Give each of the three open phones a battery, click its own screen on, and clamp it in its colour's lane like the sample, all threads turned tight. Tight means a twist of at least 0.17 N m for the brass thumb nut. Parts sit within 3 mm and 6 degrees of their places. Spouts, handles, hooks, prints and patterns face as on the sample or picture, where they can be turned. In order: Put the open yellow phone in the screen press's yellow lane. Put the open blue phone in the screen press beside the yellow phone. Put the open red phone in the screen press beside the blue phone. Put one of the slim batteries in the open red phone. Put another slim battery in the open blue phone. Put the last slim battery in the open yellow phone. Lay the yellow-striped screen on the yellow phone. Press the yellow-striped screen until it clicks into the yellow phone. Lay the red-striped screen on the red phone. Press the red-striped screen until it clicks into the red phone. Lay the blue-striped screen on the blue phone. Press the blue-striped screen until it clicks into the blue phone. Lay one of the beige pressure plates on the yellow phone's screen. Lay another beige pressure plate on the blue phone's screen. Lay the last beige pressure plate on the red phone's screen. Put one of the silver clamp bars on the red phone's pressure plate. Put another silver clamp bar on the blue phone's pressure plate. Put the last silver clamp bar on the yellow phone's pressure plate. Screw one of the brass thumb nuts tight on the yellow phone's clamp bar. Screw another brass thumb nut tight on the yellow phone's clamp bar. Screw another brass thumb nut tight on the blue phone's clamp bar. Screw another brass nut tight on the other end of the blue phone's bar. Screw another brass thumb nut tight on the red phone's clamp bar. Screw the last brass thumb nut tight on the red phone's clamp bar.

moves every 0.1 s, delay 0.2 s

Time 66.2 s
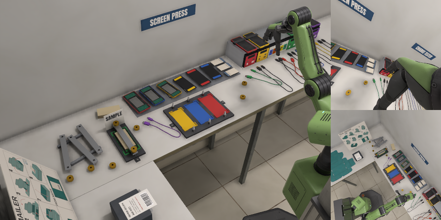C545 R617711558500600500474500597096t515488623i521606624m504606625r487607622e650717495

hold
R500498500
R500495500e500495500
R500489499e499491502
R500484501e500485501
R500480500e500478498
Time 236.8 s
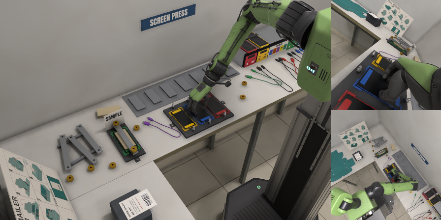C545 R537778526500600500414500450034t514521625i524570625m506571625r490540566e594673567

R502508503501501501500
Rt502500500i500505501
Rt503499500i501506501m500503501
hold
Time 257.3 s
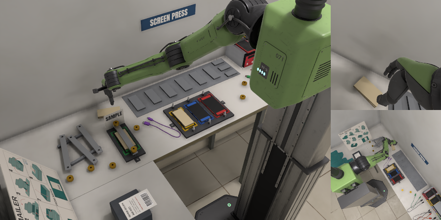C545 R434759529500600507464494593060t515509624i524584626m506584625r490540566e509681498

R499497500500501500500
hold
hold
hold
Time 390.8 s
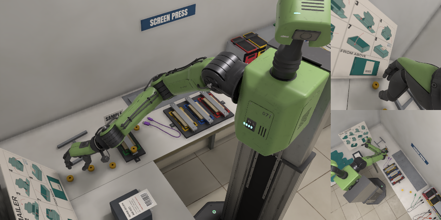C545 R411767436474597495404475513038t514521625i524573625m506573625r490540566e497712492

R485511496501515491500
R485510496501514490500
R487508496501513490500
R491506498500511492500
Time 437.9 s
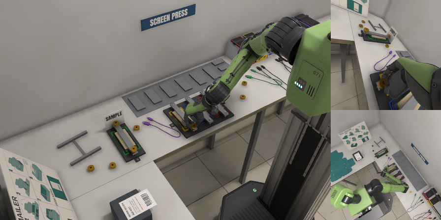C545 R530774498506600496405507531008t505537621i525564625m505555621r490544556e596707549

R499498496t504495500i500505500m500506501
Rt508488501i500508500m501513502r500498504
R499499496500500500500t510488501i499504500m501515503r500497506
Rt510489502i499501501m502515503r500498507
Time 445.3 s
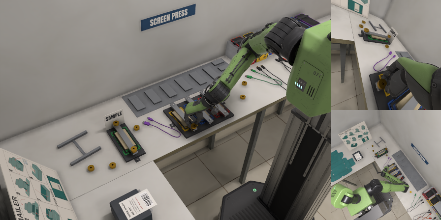C545 R529774498506600497405507529003t504540621i525563627m506553623r490543556e595706550

R500499495t512482502i499508499m500514501r500499506
Rt507491501i499504500
Rt502498500m500504500
R501501502t499503500m500501500
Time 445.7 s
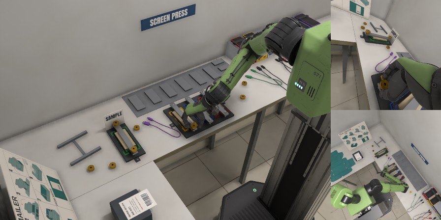C545 R529773497506600496404507528034t514522624i524570625m506572625r490541563e596707550

R501500501i500499500
R500496500m500499500e500495501
R500488500m500498500e500488500
R500481500m500497500e500481500
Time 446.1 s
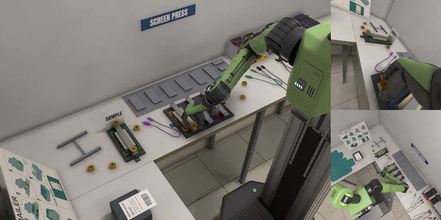C545 R529773497506600496404507528037t516521624i524572626m506575625r490540566e596707550

R500480500e500480500
R500485500e500484499
R500493500
hold
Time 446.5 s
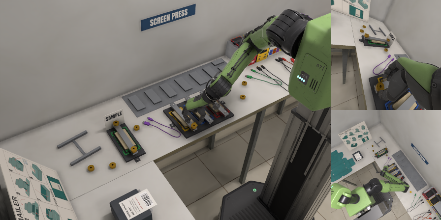C545 R529765497506600496404507528035t515522624i524571626m506572625r490540566e596700550

hold
hold
hold
B503500500
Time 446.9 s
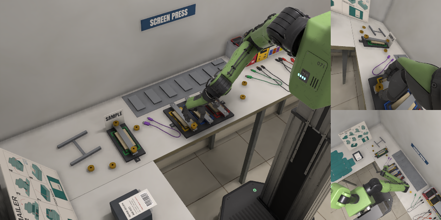C545 R529765497506600496404507528035t515522624i524571626m506572625r490540566e596698550

B511500501
B523500501
B536500500
B547500500
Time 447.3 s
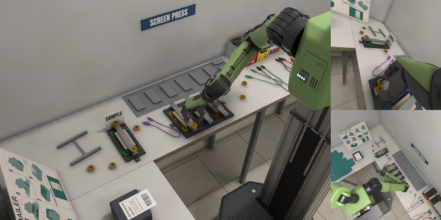C545 R527764496505600495404506528035t515522624i524571626m506572625r490540566e594698549

B556500500
B560500501
B562500501
B561500501
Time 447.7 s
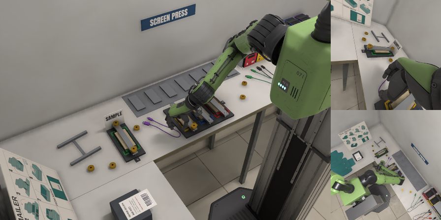C545 R508764484506600496404507528035t515522624i524571626m506572625r490540566e577698539

B556500500
B549500500
B540500500
B529500500
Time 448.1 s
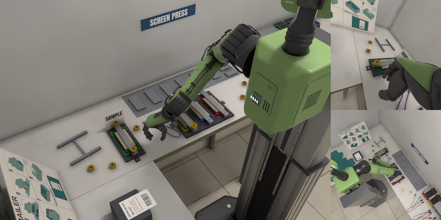C545 R485765470506600496404507528035t515522624i524571626m506572625r490540566e554698525

B516500500
hold
hold
hold
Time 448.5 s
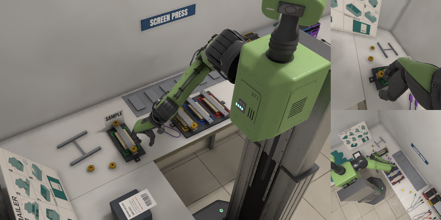C545 R476765464506600496404507528035t515522624i524571626m506572625r490540566e543698518

hold
hold
hold
hold
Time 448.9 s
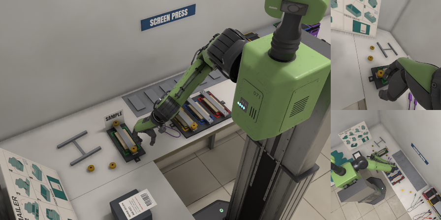C545 R477764465506600496404507528035t515522624i524571626m506572625r490540566e543698518

hold
R491500497500499501500t500499500i500502500m500501500
R479501493501499502500
R467502488501498503500
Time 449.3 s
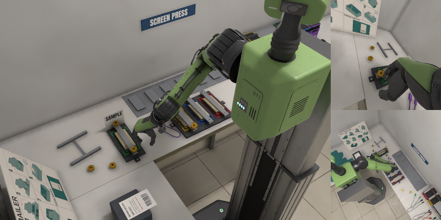C545 R477764465506600496404507528035t515522624i524571626m506572625r490540566e543698518

R459502485501498504500m500501500
R456503485501498504500
R455504486501498503500
R456507486501497502500
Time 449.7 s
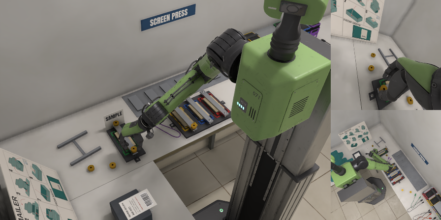C545 R461766460500600498403501525037t515521624i524573626m506573625r490540566e538707509

R456509486501497502500
R456510486501497501500
R456511486501497500500
R457512486501497500500
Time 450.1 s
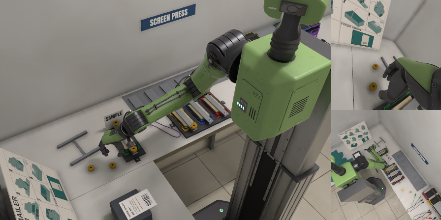C545 R442769453498600499402498521037t515521624i524573626m506573625r490540566e529716495

R459512487501497500500
R468511490501498499500
R479509493500498499500
R490505497500499500500
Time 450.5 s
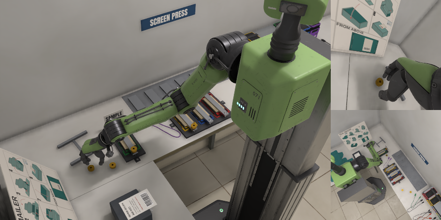C545 R423775447499600501401499517037t515521624i524573626m506573625r490540566e515719479

hold
hold
hold
hold
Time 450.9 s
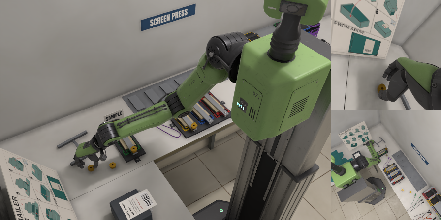C545 R419777446500600501401499516037t515521624i524573626m506573625r490540566e511719473

R501500502
R503501503
R504502503
R503504502
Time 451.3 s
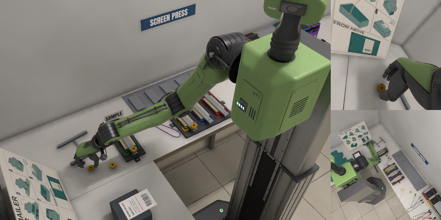C545 R419777446499600501401499516037t515521624i524573626m506573625r490540566e511719474

R501507500
R500510499499500500500
R500509500
R500507500
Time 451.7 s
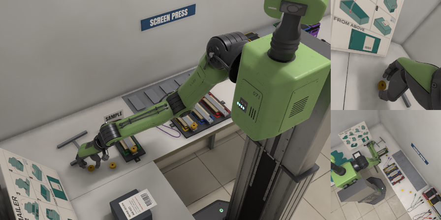C545 R421780447499600501401499516037t515521624i524573626m506573625r490540566e512719475

R500503500500500499500
hold
R500500500500500500500
hold
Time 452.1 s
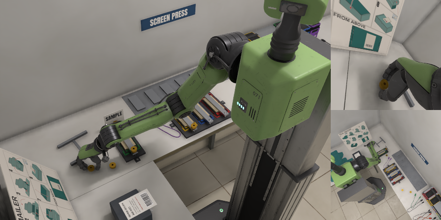C545 R421782447500600500401500516037t515521624i524573626m506573625r490540566e512720473

Rt500505500i500495500m500495500
hold
Ri500494500m500495500
Rt500504500i500494500m500495500
Rt500503500i500494500m500495500
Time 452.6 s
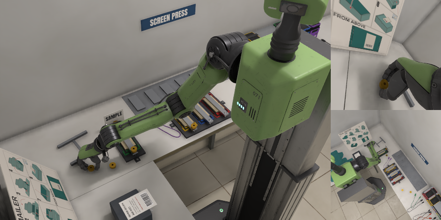C545 R421782447500600500401500516030t515524624i524570626m506570625r490540566e512720473

Rt500503500i500494500m500495500
Rt500499500i500499500m500495500
Rm500495500
Rm500495500
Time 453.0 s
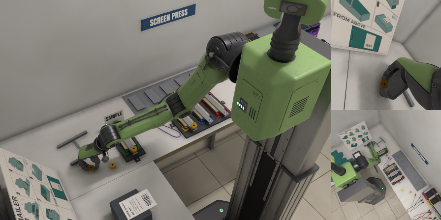C545 R421782447500600500401500516022t515527624i524564626m506564625r490540566e512720473

Rt500505499i500496499m500499499
Rt500510498i499494499m500499499r500500497
Rt500508499i499495499m500500499
Rt501508499r500500497
